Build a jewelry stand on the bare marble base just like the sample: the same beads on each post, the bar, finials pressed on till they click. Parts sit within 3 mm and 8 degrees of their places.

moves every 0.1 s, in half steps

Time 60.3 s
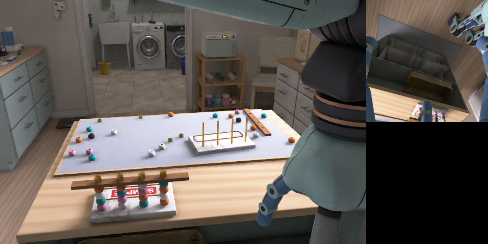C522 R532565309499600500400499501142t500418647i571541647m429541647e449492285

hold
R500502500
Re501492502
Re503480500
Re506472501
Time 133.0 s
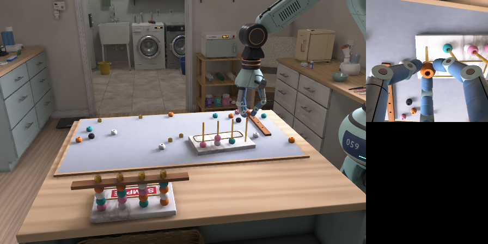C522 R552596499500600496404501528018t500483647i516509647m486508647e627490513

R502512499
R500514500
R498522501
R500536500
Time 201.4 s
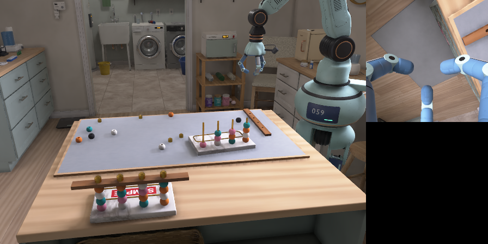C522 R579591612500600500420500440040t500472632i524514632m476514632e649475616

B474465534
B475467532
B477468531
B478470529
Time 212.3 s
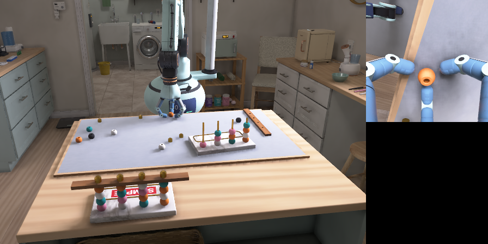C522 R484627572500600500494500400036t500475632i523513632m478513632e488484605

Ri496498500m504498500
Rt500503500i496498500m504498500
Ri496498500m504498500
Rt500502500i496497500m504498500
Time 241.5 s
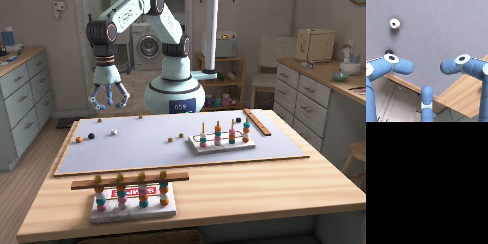C522 R432592505501600500523500403041t500472632i525514632m476514632e464509583

R400512518500500503500
R402520519
R410536518
R417552515
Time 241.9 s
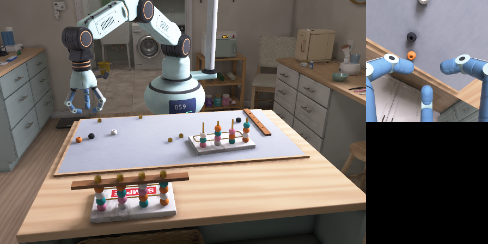C522 R411599509500600500523500403041t500472632i525514632m476514632e453516583

R433566512
R455576508
R472574504
R486562501
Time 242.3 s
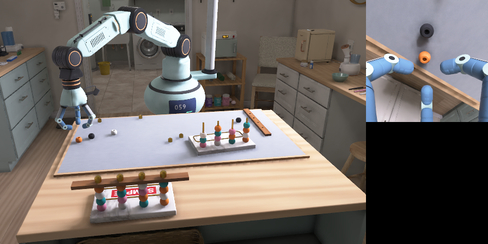C522 R402614510500600500523500403041t500472632i525514632m476514632e446526581

R496540501
R498518501
R500502500
hold
hold
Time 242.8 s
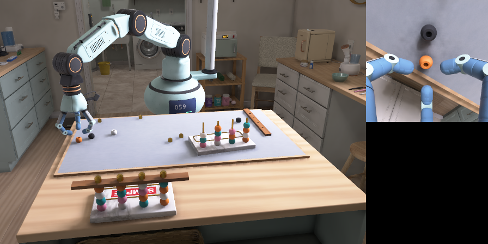C522 R401618510500600500523500403041t500472632i525514632m476514632e446529580

R500516500500498500500
R500532500
R500536500
R500532500
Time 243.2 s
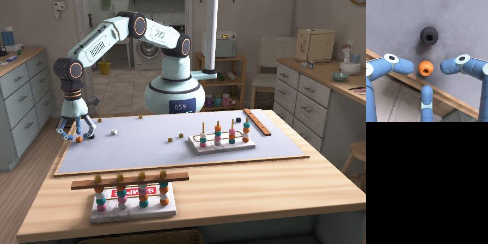C522 R401624510500600500524500403041t500472632i525514632m476514632e445531580

R500524500
R500518500
hold
hold
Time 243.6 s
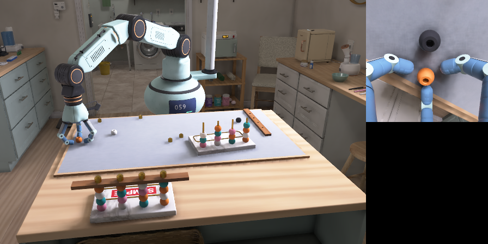C522 R401628510500600500524500403041t500472632i525514632m476514632e445533579

hold
R500500500t500506500i496498500m504498500
hold
Rt500505500m504498500
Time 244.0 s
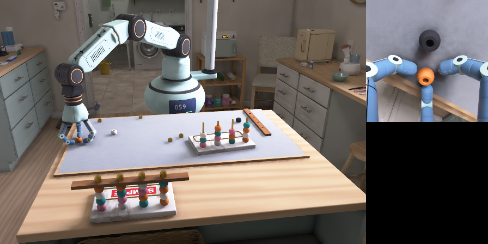C522 R401627510500600500524500403033t500477632i522512632m479512632e445533579

Rt500503500i496498500m504498500
Rm504498500
Rt500502500i496498500m504498500
Rt500503500i496498500m504498500
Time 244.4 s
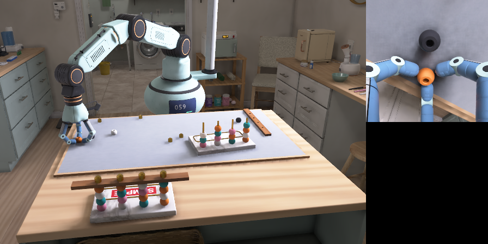C522 R401627510500600500524500403025t500479632i518510632m483510632e445533579

Rt500503500m504498500
Rt500504500i496498500m504498500
Rt500501500i496498500m500499500
Rt500500499i498499499m502499498
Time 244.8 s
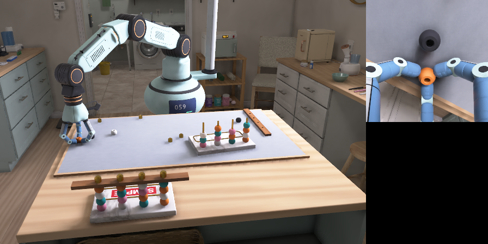C522 R401627510500600500524500403020t500481633i515509633m485509633e445533579

Rt500501498i497498497m504498497
Rt500501499i499499498m503499498
hold
R504492499
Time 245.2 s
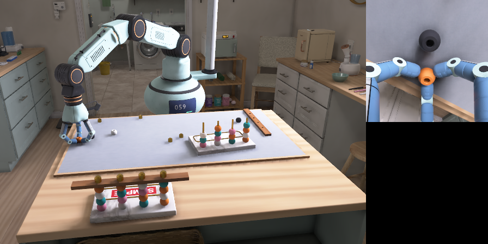C522 R401627510500600500524500403020t500481632i516509632m485509632e445533579

R509476498m502499499
R525464496
R549462491
R574464484
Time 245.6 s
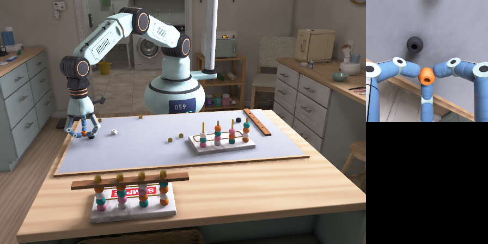C522 R409620509500600499524500403020t500481632i516509632m485509632e449527579

R589470480502500499500
R596476480
R599478480i498499499
R599476480m502498499
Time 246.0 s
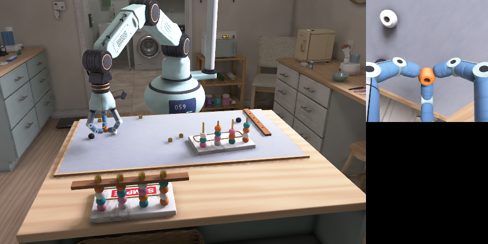C522 R430614504500600500524500403020t500481632i516509632m485509632e460519579

R599476480
R600476482
R600476482
R599478480t500502499
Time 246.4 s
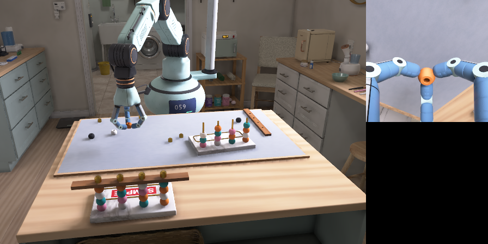C522 R452609500500600500524500403020t500481632i516509632m485508632e471514578

R599476480
R596476480i497499499
R599476480
R600478482
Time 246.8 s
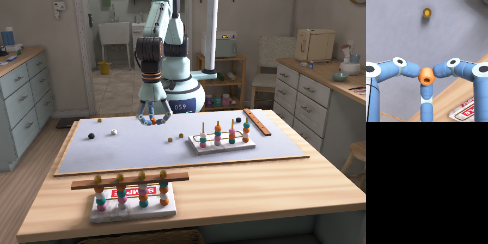C522 R474604496500600500524500403020t500481632i515509632m485508632e482512578

R599478480
R599476480m503499498
R599478480
R595480481
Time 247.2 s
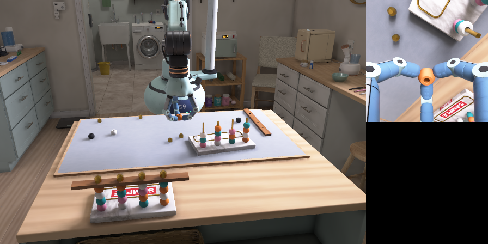C522 R496599492500600500524500403020t500481632i515509632m485508632e492514576

R590480482
R580480485
R563486489
R541490493
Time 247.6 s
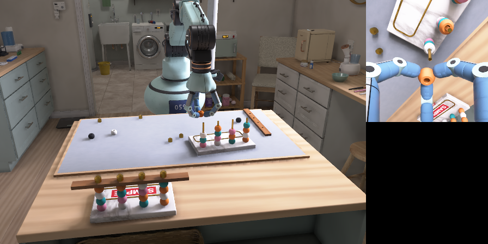C522 R512595489499600500524500403020t500481632i515509632m485508632e500519574

R516496498
hold
R499500498
hold
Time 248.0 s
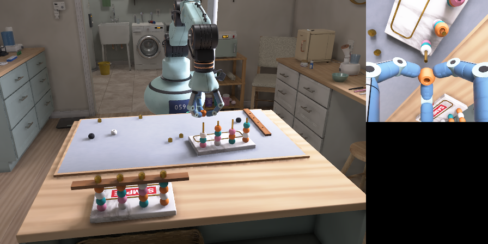C522 R513595488500600500524500403020t500481632i515509632m485508632e501520574

hold
R501512504
R502522506
R502522503
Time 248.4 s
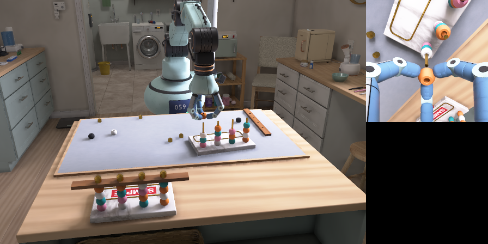C522 R513598489500600500524500403020t500481632i515509632m485508632e501520574

R501520502
R500516500
R500512500
R500512500
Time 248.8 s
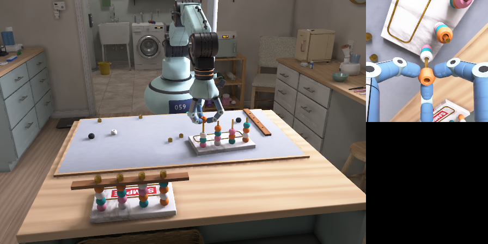C522 R513601489500600500524500403020t500481632i515509632m485508632e502520573

R500516500
R500520500i498498498m502499499
R500526500
R500528500
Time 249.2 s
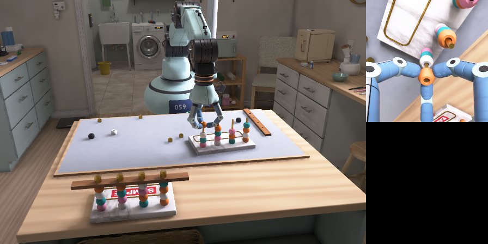C522 R513606489500600500524500403020t500481632i515508632m485508632e502522573

R500526500
R500520500
R500514500
hold
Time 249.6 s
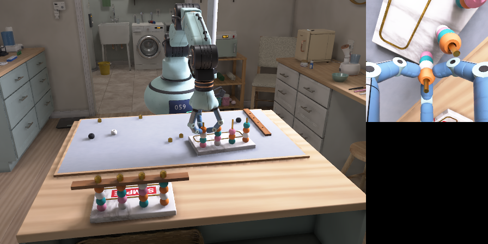C522 R513610489500600500524500403020t500481632i515508632m485508632e502523572

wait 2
Rt500501499i499499499m501499499
Rt500501500i499500500m501500500
Rt500498500i502501500m498501500
Rt500495500i504502500m496502500
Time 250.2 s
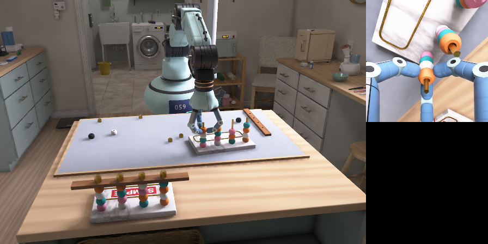C522 R513610489500600500524500403021t500481632i516509632m485509632e502523572

Rt500490502i508505500m491505500
Rt500493500
hold
hold
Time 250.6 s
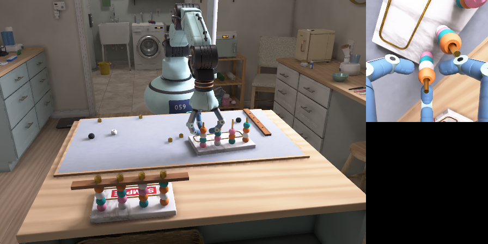C522 R513610489500600500524500403038t500472633i523513632m477513632e502523572

R500486500i501501501
R498460501
R485436507
R464426516499500498500
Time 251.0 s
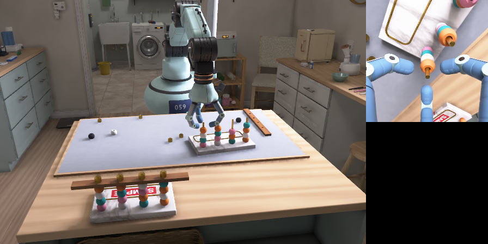C522 R512602490500600500524500403040t500472632i524514633m476514632e501519574

R440438527
R419460536
R407480540
R404494543
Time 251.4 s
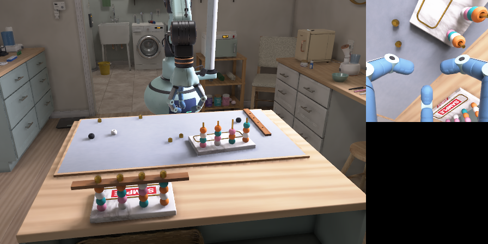C522 R496593497501600499524499403040t500472632i524514633m476514632e493506581

R404500543
R402500544
R402500544
R401500543
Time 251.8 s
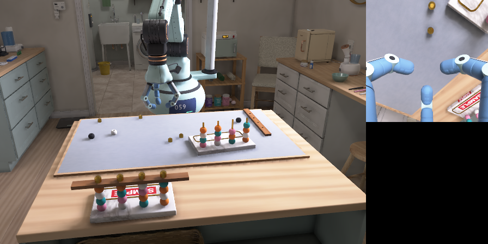C522 R474593507501600499524499403040t500472632i524514633m476514632e483499588

R403500541
R404502543
R404510543
R405518542
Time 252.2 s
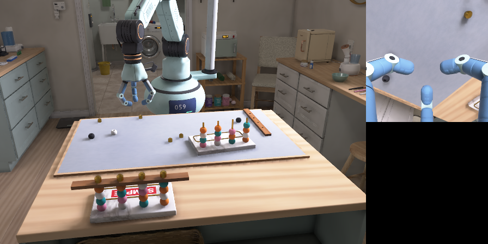C522 R453594516501600499524499403040t500472632i524514633m476514632e475495593

R411532540
R416550539
R431566529
R452578520
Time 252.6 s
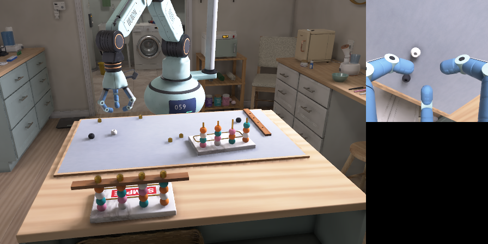C522 R435604524502600500524499403040t500472632i524514633m476514632e466498593

R472576512500500503500
R485566507
R495544504
R498518501
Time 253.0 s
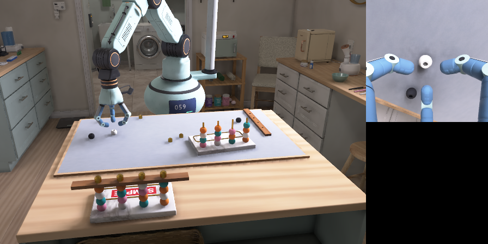C522 R431618526501600500524500403040t500472632i524514633m476514632e462504589

hold
hold
R500514500501500502500
R500530500
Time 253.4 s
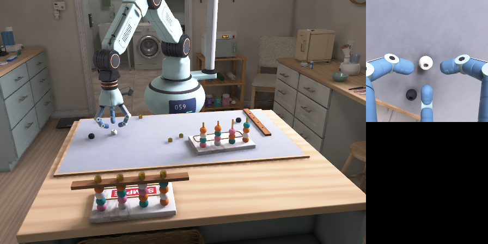C522 R430619526500600500524500403040t500472632i524514633m476514632e462504588

R500536500
R500534500
R500524500
R500516500
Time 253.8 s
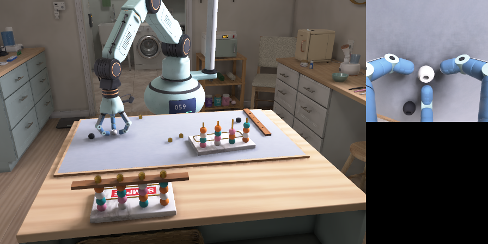C522 R430626526500600500524500403040t500472632i524514633m476514632e461508586

hold
R500502500
hold
hold
Rt500505500i495497500m504498500
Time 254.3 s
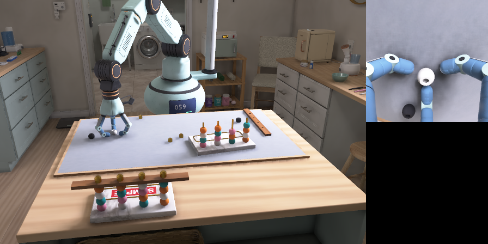C522 R430627526500600500524500403040t500472632i524514633m476514632e460508585

hold
Rt500505500m504498500
Ri495497499m504498500
Rt500502500i495497499m504498500
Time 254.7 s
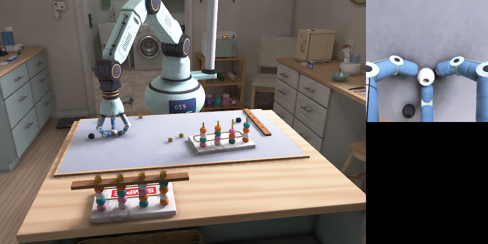C522 R430627526500600500524500403028t500478632i518510632m481511632e460508585

Rt500503500i496497500m504498500
Rt500503500i496498500m504498500
Rt500504500i496498500m504498500
Rt500504500i496498500m504497500
Rt500500499i499499499m501499499
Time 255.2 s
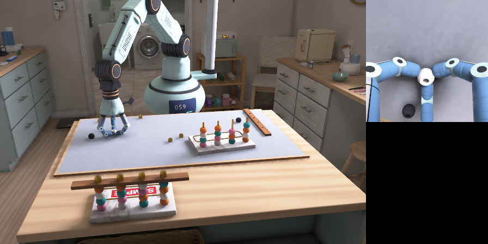C522 R430627526500600500524500403019t500481633i514508633m485509633e460508585

Rt500501498i497498497m504498497
hold
Rm503498498
hold
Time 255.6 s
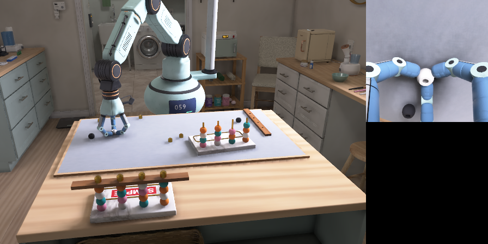C522 R430627526500600500524500403019t500481632i514507632m485509632e460508585

R504490499i497499499
R508476497
R522464493
R547462486
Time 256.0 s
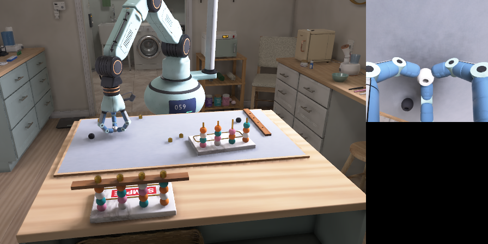C522 R433623525500600500524500403019t500481632i514507632m485508632e462506587

R571466480
R587474474
R594476474
R596476473
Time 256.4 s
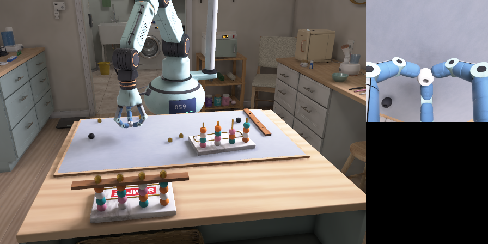C522 R451616520499600500524500403019t500481632i514507632m485508632e472502587

R597476471
R596478470
R596478473
R596478473
